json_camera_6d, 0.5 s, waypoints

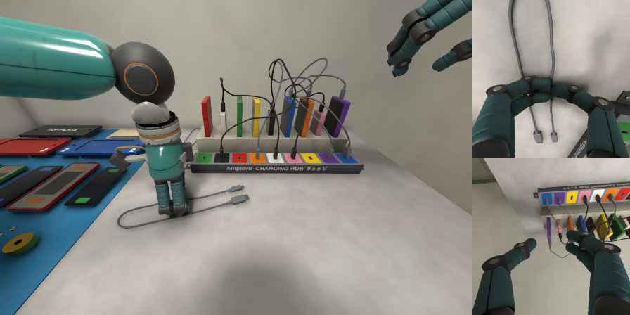R 272 -141 232, 1 37 93, -100 -1 1, 46, tips 0 -32 145, 12 31 147, -12 31 147. L -116 92 334, 0 83 55, -18 -54 82, 1, tips 0 9 129, 12 -9 130, -12 -9 130. Base. Head 0 33. Camera 258, 0 -84 -54
{"right": {"position": [0.272, -0.141, 0.232], "rotation": [-0.013, 0.929, -0.369, -1.000, -0.009, 0.012], "gripper": 0.046, "thumb": [0.000, -0.032, 0.145], "index": [0.012, 0.031, 0.147], "middle": [-0.012, 0.031, 0.147]}, "left": {"position": [-0.116, 0.092, 0.334], "rotation": [-0.983, 0.103, -0.149, -0.181, -0.542, 0.821], "gripper": 0.001, "thumb": [0.000, 0.009, 0.129], "index": [0.012, -0.009, 0.130], "middle": [-0.012, -0.009, 0.130]}, "base": [0.000, 0.000, 0.000], "head": [-0.001, 0.576]}

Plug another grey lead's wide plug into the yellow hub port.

{"right": {"position": [0.272, -0.141, 0.232], "rotation": [-0.014, 0.929, -0.369, -1.000, -0.010, 0.013], "gripper": 0.046, "thumb": [0.000, -0.032, 0.145], "index": [0.012, 0.031, 0.146], "middle": [-0.012, 0.032, 0.147]}, "left": {"position": [-0.116, 0.094, 0.336], "rotation": [-0.983, 0.104, -0.149, -0.181, -0.542, 0.821], "gripper": 0.000, "thumb": [0.000, 0.000, 0.124], "index": [0.012, 0.000, 0.127], "middle": [-0.012, 0.000, 0.128]}, "base": [0.000, 0.000, 0.000], "head": [-0.002, 0.575]}
